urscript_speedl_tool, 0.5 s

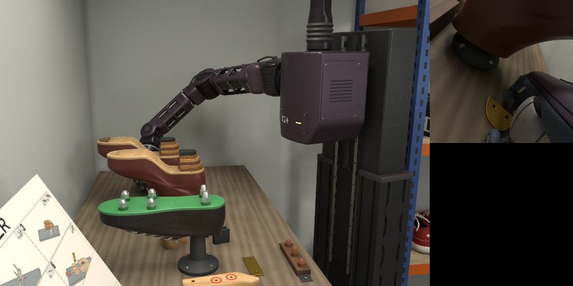R -227 453 1301, 1 100 0, -19 0 -98, 29, tips 13 11 91, 13 68 91, 5 37 62, -8 34 56, -18 33 50. Base. Camera 456, 0 22 98, 100 1 0

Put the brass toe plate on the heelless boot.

speedl(in_tool([-0.001, 0.000, 0.008, 0.00, 0.00, 0.00]), a=5)
rq_move(192)
set_thumb([0.001, 0.016, 0.001])
set_index([0.002, -0.018, 0.001])
set_middle([0.000, 0.000, 0.000])
set_ring([0.000, 0.000, 0.000])
set_little([0.000, 0.000, 0.000])
set_base([0.000, 0.000, 0.000])
